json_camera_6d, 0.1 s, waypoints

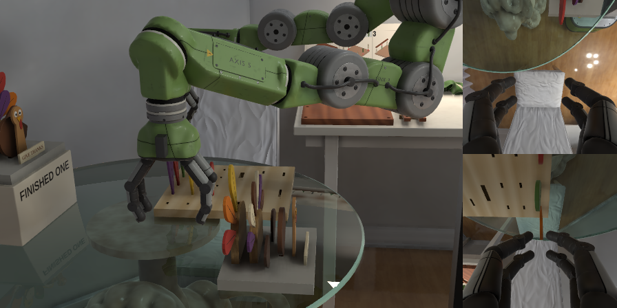R -142 -108 1784, 15 78 61, -98 6 17, 20, tips 18 -18 147, 18 18 147, -18 18 147, -18 -18 147. L -91 87 968, 3 94 33, 99 2 -15, 79, tips 18 48 147, 18 -47 147, -18 -47 147, -18 47 147. Base. Camera 651, -3 -95 -32
{"right": {"position": [-0.142, -0.108, 1.784], "rotation": [-0.099, 0.625, -0.775, -0.984, 0.057, 0.171], "gripper": 0.020, "thumb": [0.018, -0.018, 0.147], "index": [0.018, 0.018, 0.147], "middle": [-0.018, 0.018, 0.147], "ring": [-0.018, -0.018, 0.147]}, "left": {"position": [-0.091, 0.087, 0.968], "rotation": [0.151, -0.327, 0.933, 0.988, 0.021, -0.152], "gripper": 0.079, "thumb": [0.018, 0.048, 0.147], "index": [0.018, -0.047, 0.147], "middle": [-0.018, -0.047, 0.147], "ring": [-0.018, 0.047, 0.147]}, "base": [0.000, 0.000, 0.000]}

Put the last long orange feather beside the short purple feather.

{"right": {"position": [-0.142, -0.103, 1.785], "rotation": [-0.104, 0.621, -0.777, -0.983, 0.052, 0.174], "gripper": 0.020, "thumb": [0.018, -0.018, 0.147], "index": [0.018, 0.017, 0.147], "middle": [-0.018, 0.017, 0.147], "ring": [-0.018, -0.017, 0.147]}, "left": {"position": [-0.091, 0.088, 0.968], "rotation": [0.151, -0.327, 0.933, 0.988, 0.021, -0.152], "gripper": 0.080, "thumb": [0.018, 0.047, 0.147], "index": [0.018, -0.048, 0.146], "middle": [-0.018, -0.048, 0.147], "ring": [-0.018, 0.047, 0.147]}, "base": [0.000, 0.000, 0.000]}
